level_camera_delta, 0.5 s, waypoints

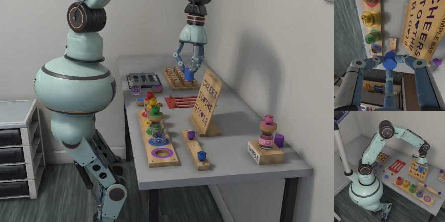R 79 346 1268, -11 99 -10, 95 7 -32, 28, tips 0 -21 146, 20 11 146, -18 11 146. Base. Camera 594, 0 37 93, 100 -1 0

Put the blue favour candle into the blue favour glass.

R403594411499457500485t500510496i487493494m514492493 B500500500
